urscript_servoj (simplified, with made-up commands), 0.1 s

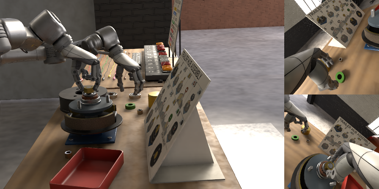R joints 105 46 -82 122 71 -84 100, 592 4 171, 0 -1 -100, 100 1 0, 13, tips 15 30 134, 17 72 135, 7 47 76, -10 44 68. L joints 60 62 -44 105 71 -70 24, 710 256 79, -1 0 -100, -87 49 0, 54, tips 13 -15 134, 26 -86 136, 7 -86 135, -11 -43 71. Torso joints 543. Base. Camera 789 -1104 487, -2 95 -30, 100 1 -4
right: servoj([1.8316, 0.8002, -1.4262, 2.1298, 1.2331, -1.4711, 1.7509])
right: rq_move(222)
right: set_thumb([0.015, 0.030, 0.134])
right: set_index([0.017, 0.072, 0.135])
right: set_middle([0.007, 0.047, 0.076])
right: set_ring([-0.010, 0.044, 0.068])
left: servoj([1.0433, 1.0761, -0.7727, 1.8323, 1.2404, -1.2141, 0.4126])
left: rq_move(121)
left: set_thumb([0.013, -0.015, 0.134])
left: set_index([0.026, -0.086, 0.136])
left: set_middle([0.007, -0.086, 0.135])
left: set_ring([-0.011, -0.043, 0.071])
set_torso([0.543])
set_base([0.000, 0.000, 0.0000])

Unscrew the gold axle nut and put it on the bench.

right: servoj([1.7398, 0.9098, -1.3592, 2.1349, 1.2593, -1.1597, 1.1939])
right: rq_move(255)
right: set_thumb([0.016, 0.041, 0.131])
right: set_index([0.019, 0.057, 0.131])
right: set_middle([0.007, 0.047, 0.073])
right: set_ring([-0.010, 0.044, 0.066])
left: servoj([1.0417, 1.0774, -0.7723, 1.8333, 1.2401, -1.2132, 0.4124])
left: rq_move(122)
left: set_thumb([0.013, -0.016, 0.134])
left: set_middle([0.007, -0.085, 0.135])
